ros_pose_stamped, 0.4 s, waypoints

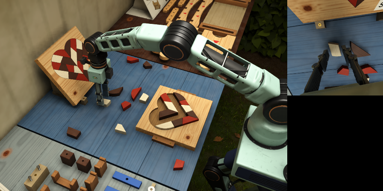R 681 -13 847, 0 0 -100, 13 -99 0, 44. Base. Camera 174 709 1735, 28 -64 -71, -91 -41 1
pose: {position: {x: 0.6812, y: -0.0126, z: 0.8470}, orientation: {x: -0.998, y: -0.067, z: 0.002, w: 0.002}}
gripper: {position: 0.0439}
base: {forward: 0.0000, left: 0.0000, turn_left: 0.000}

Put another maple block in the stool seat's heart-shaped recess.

pose: {position: {x: 0.6809, y: -0.0129, z: 0.8346}, orientation: {x: -0.998, y: -0.067, z: 0.001, w: 0.002}}
base: {forward: -0.0002, left: -0.0001, turn_left: 0.000}
